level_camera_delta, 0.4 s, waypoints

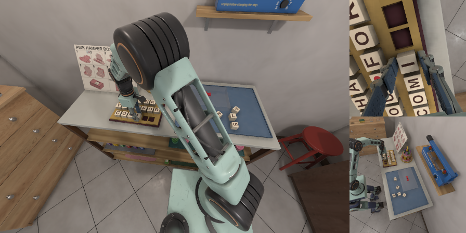R -225 563 423, 0 100 0, -15 0 -99, 43. Base. Camera 1430, 0 81 59, 100 0 0

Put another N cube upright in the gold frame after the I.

R500492500500500500501 B500500500
